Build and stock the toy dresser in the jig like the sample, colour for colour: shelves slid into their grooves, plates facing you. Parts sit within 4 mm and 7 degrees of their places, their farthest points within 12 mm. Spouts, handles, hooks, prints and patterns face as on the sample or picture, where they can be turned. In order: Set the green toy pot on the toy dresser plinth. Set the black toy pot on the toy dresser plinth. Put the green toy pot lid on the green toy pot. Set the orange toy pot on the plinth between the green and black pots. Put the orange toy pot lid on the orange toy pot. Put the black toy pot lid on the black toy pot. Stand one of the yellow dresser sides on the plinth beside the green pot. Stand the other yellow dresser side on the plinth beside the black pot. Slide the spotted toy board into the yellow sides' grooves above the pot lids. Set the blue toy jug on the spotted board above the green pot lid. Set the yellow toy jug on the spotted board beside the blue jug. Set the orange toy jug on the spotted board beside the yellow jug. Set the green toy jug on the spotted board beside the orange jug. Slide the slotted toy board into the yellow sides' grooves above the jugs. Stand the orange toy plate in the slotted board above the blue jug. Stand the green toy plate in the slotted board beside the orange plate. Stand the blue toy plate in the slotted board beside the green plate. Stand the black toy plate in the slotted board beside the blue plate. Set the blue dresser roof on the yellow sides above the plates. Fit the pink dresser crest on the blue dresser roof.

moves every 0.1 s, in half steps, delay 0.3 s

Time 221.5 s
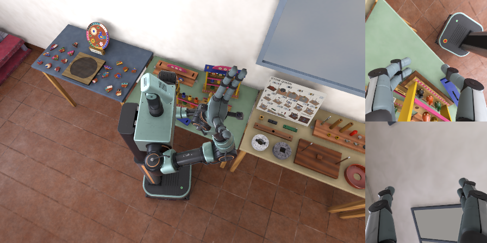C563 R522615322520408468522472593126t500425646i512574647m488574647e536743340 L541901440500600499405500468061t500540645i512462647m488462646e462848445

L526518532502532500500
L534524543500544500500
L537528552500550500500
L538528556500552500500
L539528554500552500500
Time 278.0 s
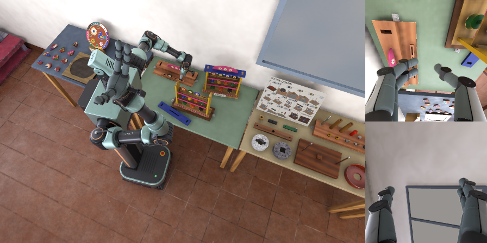C563 R451614344513407465539472588126t500425646i512574647m488574647e468743359 L489899554482598511459503409032t500525646i512476647m488476646e433796555

L433548569498502486500
L430548567498502484500
L435548559500502484500
L440550550502500486500
L462542527501500490500
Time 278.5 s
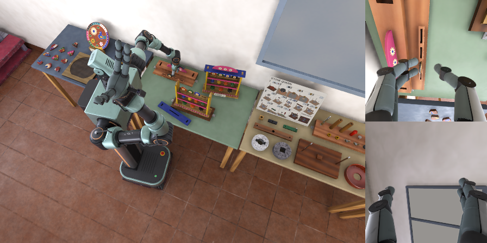C563 R451614344513407465539472588126t500425646i512574647m488574647e468743359 L471915577493600507459504409032t500525646i512476647m488476646e425797555

L483530508
L494516499
hold
hold
hold
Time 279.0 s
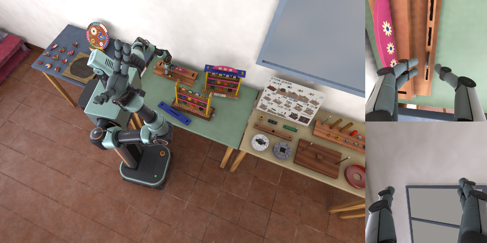C563 R451614344513407465539472588126t500425646i512574647m488574647e468743359 L460926587503600507459508409032t500525646i512476647m488476646e418808550

L496504499t500496500i500504500m500504500
L496514497t500495500i500505500m500505500
L496524497502500498500t500495500i500505500
L498532498t500495500i500505500m500505500
L498526498t500495500i500505500m500505500
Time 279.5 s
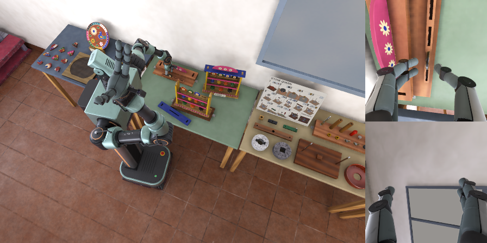C563 R451614344513407465539472588126t500425646i512574647m488574647e468743359 L459928587503600507459508409031t500525646i512477647m488477646e418809549

L498518498t500495500i500505500
Lt500495500i500505500m500505500
Lt500495500i500505500m500505500
Lt500495500i500505500m500505500
Lt500495500i500505500m500505500
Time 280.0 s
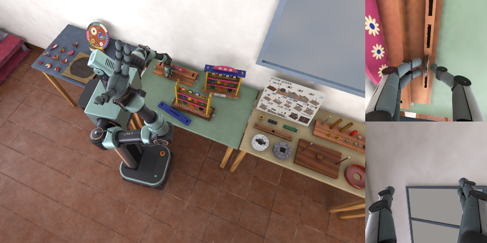C563 R451614344514407465539472588126t500425646i512574647m488574647e468743359 L459935587504600508459509409015t500517645i512484647m488484646e420817544

L498498498t500495500i500505500m500505500
Lt500499500i500505500m500505500
Lt500496498i500504499m500503499
L498496500t500488494i500509496m500508496
L498486500t500479489i500514493m500513493
